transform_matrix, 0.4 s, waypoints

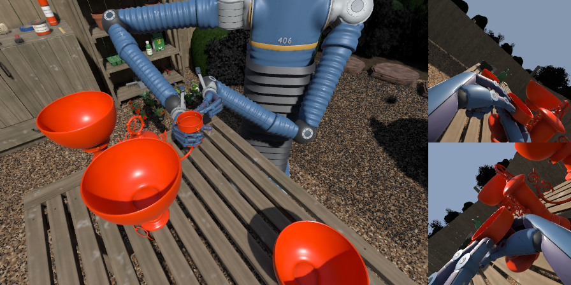R 584 -281 155, 41 91 0, 91 -41 1, 25, tips 21 7 146, 23 51 141, 6 43 138, -10 56 137. L 518 -304 193, 93 -37 0, -37 -92 -12, 0, tips 23 -28 144, 25 -50 144, 5 -31 67, -8 -29 61. Camera 1111 -133 651, -70 -14 -70, -17 99 -3
right matrix: -0.012 0.911 0.413 0.584 0.006 -0.413 0.911 -0.281 1.000 0.013 -0.001 0.155; gripper: 0.025; thumb: 0.021 0.007 0.146; index: 0.023 0.051 0.141; middle: 0.006 0.043 0.138; ring: -0.010 0.056 0.137
left matrix: -0.040 -0.368 0.929 0.518 -0.111 -0.922 -0.370 -0.304 0.993 -0.118 -0.004 0.193; gripper: 0.000; thumb: 0.023 -0.028 0.144; index: 0.025 -0.050 0.144; middle: 0.005 -0.031 0.067; ring: -0.008 -0.029 0.061

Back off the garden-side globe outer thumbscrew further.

right matrix: -0.002 0.911 0.413 0.584 -0.002 -0.413 0.911 -0.281 1.000 0.001 0.003 0.155; gripper: 0.010; thumb: 0.025 0.022 0.147; index: 0.020 0.036 0.135; ring: -0.010 0.053 0.136
left matrix: 0.068 -0.360 0.930 0.518 0.244 -0.898 -0.366 -0.307 0.967 0.252 0.027 0.190; thumb: 0.021 -0.030 0.144; index: 0.022 -0.043 0.142; middle: 0.005 -0.030 0.068
